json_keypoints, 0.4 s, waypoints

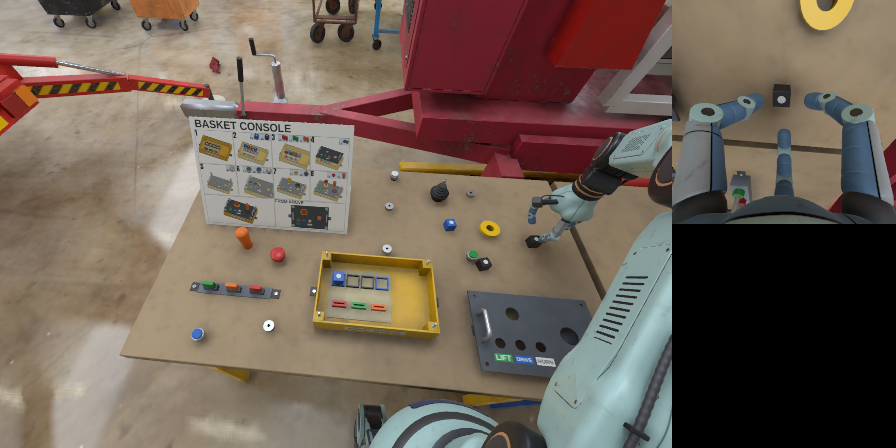R 515 -296 72, -1 1 -100, 92 -39 -1, 52, tips 0 -34 146, 29 17 147, -29 17 147. Base. Camera 42 216 701, 57 5 -82, 10 -100 0
{"arm": {"points": [516.2, -297.0, 191.8, 482.5, -282.2, 72.1, 548.4, -310.0, 71.5], "thumb": [0.0, -33.6, 146.4], "index": [29.4, 17.3, 146.9], "middle": [-28.9, 17.1, 146.6]}, "base": [0.0, 0.0, 0.000]}

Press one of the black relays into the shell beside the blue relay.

{"arm": {"points": [517.6, -301.0, 188.2, 484.4, -286.8, 68.2, 550.2, -315.4, 68.1], "thumb": [0.0, -33.7, 146.3], "index": [30.0, 17.7, 146.8], "middle": [-28.6, 16.8, 146.0]}, "base": [-0.2, 0.1, 0.000]}
